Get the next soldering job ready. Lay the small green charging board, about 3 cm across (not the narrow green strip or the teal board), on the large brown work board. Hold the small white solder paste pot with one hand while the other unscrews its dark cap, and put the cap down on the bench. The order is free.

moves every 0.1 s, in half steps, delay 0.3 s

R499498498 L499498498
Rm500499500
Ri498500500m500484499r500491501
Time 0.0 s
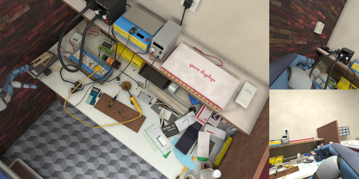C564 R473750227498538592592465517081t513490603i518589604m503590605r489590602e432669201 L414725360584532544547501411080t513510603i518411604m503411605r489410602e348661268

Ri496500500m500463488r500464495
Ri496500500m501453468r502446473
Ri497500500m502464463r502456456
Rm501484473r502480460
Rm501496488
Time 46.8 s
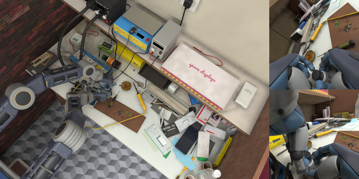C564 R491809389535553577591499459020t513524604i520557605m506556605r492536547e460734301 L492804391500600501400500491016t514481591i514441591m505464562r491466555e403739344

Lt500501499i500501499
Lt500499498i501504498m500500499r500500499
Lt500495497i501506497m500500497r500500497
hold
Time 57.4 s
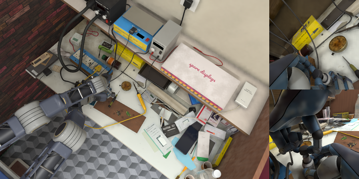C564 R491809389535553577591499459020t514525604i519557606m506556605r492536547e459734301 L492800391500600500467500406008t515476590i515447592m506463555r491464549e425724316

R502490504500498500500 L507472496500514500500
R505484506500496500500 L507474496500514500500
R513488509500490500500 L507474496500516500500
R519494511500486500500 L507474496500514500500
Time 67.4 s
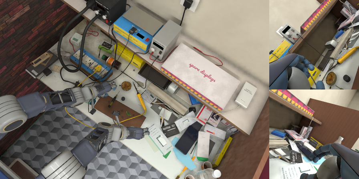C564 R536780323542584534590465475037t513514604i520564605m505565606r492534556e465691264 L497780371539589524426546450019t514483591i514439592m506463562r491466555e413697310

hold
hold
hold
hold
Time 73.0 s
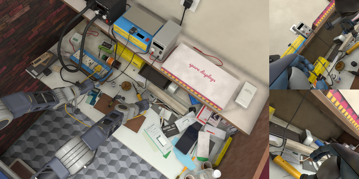C564 R540791361514593533591474533040t512513604i520566605m505566605r492534556e469709280 L477776372539587531432550446019t514483591i514439592m506463562r491466555e405687306

R494532550498494514500
R499540541497496511500
R502546526498498505500
R501542515
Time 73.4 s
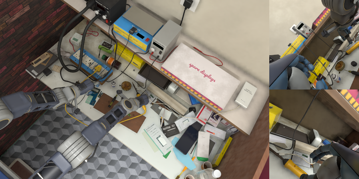C564 R538795369507594533591481536040t512513604i520566605m505566605r492534556e469717285 L477776373539587531432550446019t514483591i514439592m506463562r491466555e405687306

R499532507
R496522502
R492516497
R488508495
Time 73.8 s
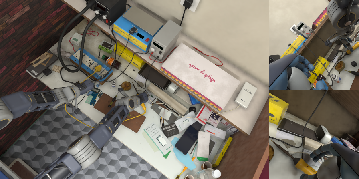C564 R539806376501595532592486538040t512513604i520566605m505566605r492534556e474731286 L477776372539587531432550446019t514483591i514439592m506463562r491466555e405687306

R486500494
R486498494
R486496494
R487496493
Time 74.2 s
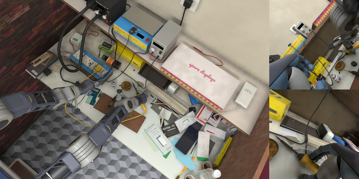C564 R537809375501595532591486538040t512513604i520566605m505566605r492534556e473732288 L477776373539587531432550446019t514483591i514439592m506463562r491466555e405687306

hold
hold
R499498498
hold
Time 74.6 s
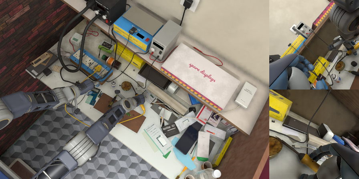C564 R535809374501595532592486538040t512513604i520566605m505566605r492534556e471729289 L477776373539587531432550446019t514483591i514439592m506463562r491466555e405687306

R500496500
R503490501
R505480502
R504470500
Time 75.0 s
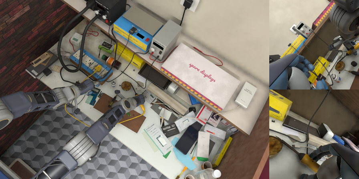C564 R535809374501595532591486538040t512513604i520566605m505566605r492534556e471728289 L477776373539587531432550446019t514483591i514439592m506463562r491466555e405687306

R501460497
R500450491501500497500
R501450479502502495500
R501460466501506493500e469442505
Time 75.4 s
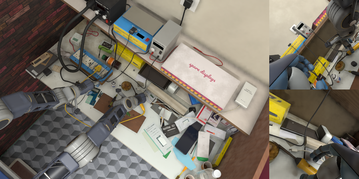C564 R536804375501595532591486538040t512513604i520566605m505566605r492534556e472728287 L477776373539587531432550446019t514483591i514439592m506463562r491466555e405687306

R502472456502508490500e455442514
R504474451501508488500e461450511
R505478448499508489500
R503480449502506490500
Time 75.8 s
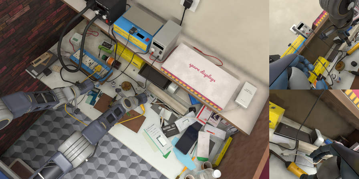C564 R536796371505594533592483536040t512513604i520566605m505566605r492534556e469718286 L477776373539587531432550446019t514483591i514439592m506463562r491466555e405687306

R504482451502506490500
R505478444503508487500
R506470428503510483500
R509464417502512481500
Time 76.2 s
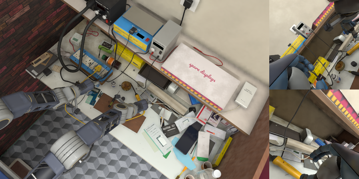C564 R538791358516593533592474530040t512513604i520566605m505566605r492534556e465708283 L477776372539587531432550446019t514483591i514439592m506463562r491466555e405687306

R508466419503512483500
R508472428502512486500
R506478441500508487500
R504484460500506491500
